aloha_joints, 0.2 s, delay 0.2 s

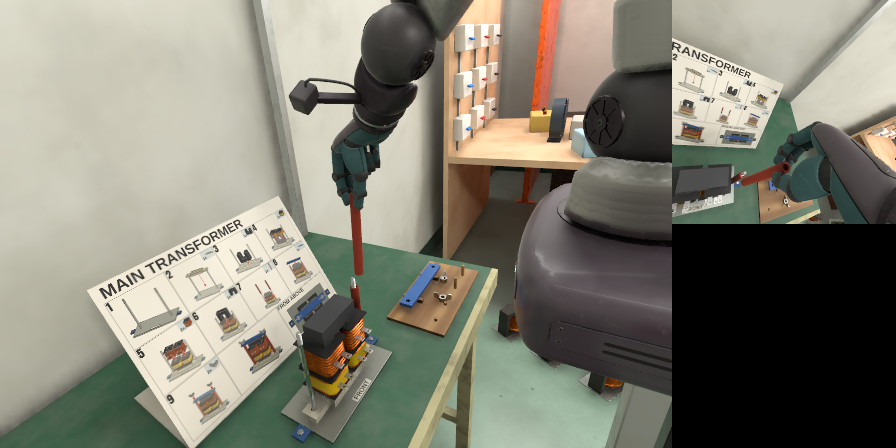R joints 52 4 73 137 112 -37 -72, 396 27 341, 2 -2 -100, 84 -55 3, 7, tips 16 37 124, 24 59 125, 6 58 126, -10 43 56, -22 41 51. Torso joints 840. Base. Camera 111 461 539, 55 -73 -42, -82 -55 -12
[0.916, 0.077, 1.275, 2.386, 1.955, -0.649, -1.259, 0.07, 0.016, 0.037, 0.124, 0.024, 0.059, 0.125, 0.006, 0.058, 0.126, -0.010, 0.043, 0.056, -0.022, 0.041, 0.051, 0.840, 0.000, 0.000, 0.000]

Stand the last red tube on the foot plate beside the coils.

[0.452, 0.404, 1.218, 2.246, 1.717, -0.905, -1.155, 0.00, 0.016, 0.049, 0.121, 0.023, 0.055, 0.124, 0.006, 0.052, 0.122, -0.010, 0.043, 0.056, -0.021, 0.041, 0.052, 0.840, 0.000, 0.000, 0.000]
